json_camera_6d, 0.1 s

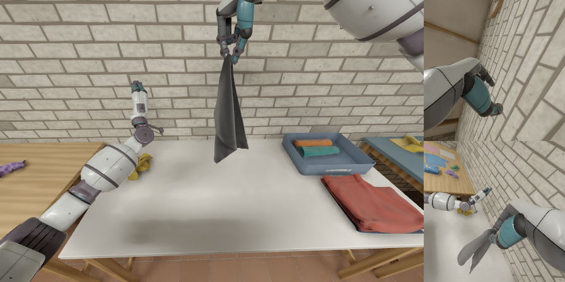R 54 -236 421, -3 79 62, -72 -45 53, 0, tips 22 48 152, 25 70 154, 9 56 81. L -378 -247 748, -54 -63 56, -30 77 57, 36, tips 21 -18 153, 21 -96 155, 9 -54 93. Base. Head 0 38. Camera 1502, 0 -79 -62
{"right": {"position": [0.054, -0.236, 0.421], "rotation": [-0.690, 0.427, -0.585, -0.723, -0.445, 0.528], "gripper": 0.000, "thumb": [0.022, 0.048, 0.152], "index": [0.025, 0.070, 0.154], "middle": [0.009, 0.056, 0.081]}, "left": {"position": [-0.378, -0.247, 0.748], "rotation": [0.785, -0.136, 0.604, -0.301, 0.768, 0.565], "gripper": 0.036, "thumb": [0.021, -0.018, 0.153], "index": [0.021, -0.096, 0.155], "middle": [0.009, -0.054, 0.093]}, "base": [0.000, 0.000, 0.000], "head": [-0.001, 0.663]}

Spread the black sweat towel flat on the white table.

{"right": {"position": [0.054, -0.236, 0.421], "rotation": [-0.688, 0.428, -0.586, -0.725, -0.444, 0.527], "gripper": 0.000, "thumb": [0.022, 0.050, 0.151], "index": [0.024, 0.067, 0.153], "middle": [0.009, 0.056, 0.081]}, "left": {"position": [-0.367, -0.249, 0.730], "rotation": [0.666, -0.153, 0.730, -0.437, 0.714, 0.548], "gripper": 0.030, "thumb": [0.021, -0.023, 0.153], "index": [0.021, -0.091, 0.155], "middle": [0.008, -0.054, 0.094]}, "base": [0.000, 0.000, 0.000], "head": [-0.001, 0.663]}
